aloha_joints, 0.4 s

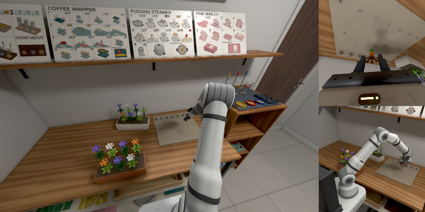R joints 32 39 94 42 39 -90, 651 -254 154, 44 22 -87, -46 89 -1, 38. Torso joints 536. Base. Camera 10 131 765, 81 -18 -56, -21 -98 0
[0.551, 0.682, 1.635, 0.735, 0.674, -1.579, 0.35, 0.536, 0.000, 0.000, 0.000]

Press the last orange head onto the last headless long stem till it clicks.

[0.374, 0.617, 1.635, 0.653, 0.612, -1.301, 0.00, 0.536, 0.000, 0.000, 0.000]
